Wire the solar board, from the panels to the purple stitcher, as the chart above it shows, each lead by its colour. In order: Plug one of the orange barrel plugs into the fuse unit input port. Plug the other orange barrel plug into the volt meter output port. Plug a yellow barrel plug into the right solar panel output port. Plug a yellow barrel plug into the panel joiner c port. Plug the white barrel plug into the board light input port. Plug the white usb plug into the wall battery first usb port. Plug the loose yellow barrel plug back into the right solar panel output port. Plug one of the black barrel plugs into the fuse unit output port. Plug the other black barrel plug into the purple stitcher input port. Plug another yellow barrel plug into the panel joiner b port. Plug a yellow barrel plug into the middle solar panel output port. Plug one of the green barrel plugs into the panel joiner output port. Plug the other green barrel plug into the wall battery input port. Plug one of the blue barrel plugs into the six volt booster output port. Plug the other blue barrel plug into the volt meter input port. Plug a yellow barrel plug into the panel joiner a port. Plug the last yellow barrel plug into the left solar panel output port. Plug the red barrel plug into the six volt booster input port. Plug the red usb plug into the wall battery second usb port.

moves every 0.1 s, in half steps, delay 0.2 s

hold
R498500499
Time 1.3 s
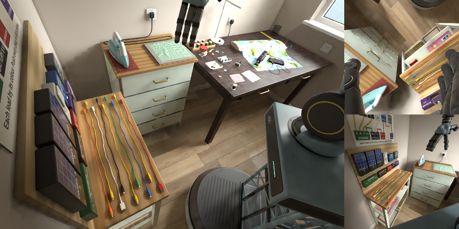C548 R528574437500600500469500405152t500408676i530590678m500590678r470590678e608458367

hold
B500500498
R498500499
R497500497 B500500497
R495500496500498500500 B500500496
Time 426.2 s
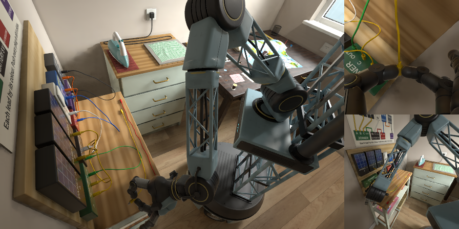C548 R482667293426567504552561441004t500483659i530595677m500510661r470594677e531536369

R442500500502512507500
R457502497502506504500
R476500495500502503500
R488500495t500513492m500480488
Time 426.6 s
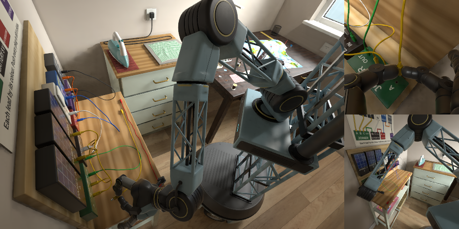C548 R467667295423561518537566435004t500483659i530595677m500510661r470594677e528543363

Rt500510494i500498501m500486492r500498500
Rt500507495m500490494
Ri500499500r500499500
Rr500502500
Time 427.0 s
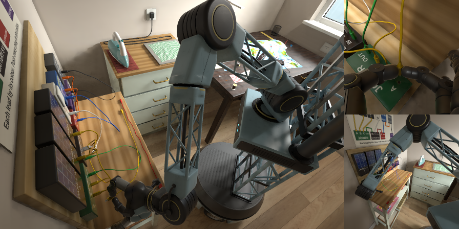C548 R465667294423561519537567435004t500483659i530594677m500510661r470593677e527543362

Ri500501499m500489494
hold
hold
R495496496503504497500
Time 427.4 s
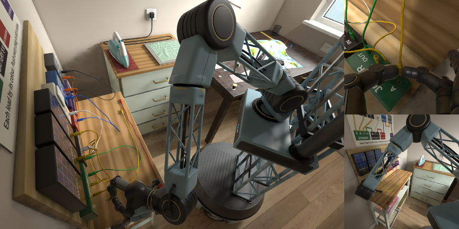C548 R465667294423561519537567435004t500483658i530593677m500510661r470594677e527543362

R492494491505508491500
R485490481507516485500
R481488476510520482500t500507496
R483488477509518484500t500508495i500501500m500487492r500500499
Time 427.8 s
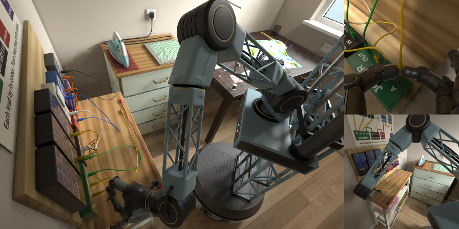C548 R464667293426563523537567435004t500483658i530594676m500510661r470594677e527544360

R489490485508514488500t500510494m500485490
R495494493t500511494m500483489
Rt500510494i500499500m500485490
Rt500507496m500489493r500499501
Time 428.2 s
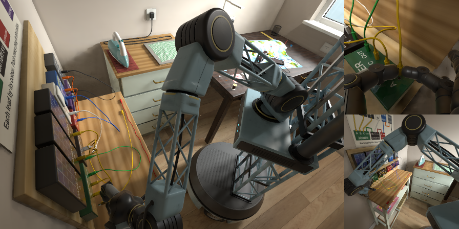C548 R461665289437569536536567435004t500483658i530595676m500510661r470594676e527548354

Rr500500501
hold
R497500500
R496500499
R494500498
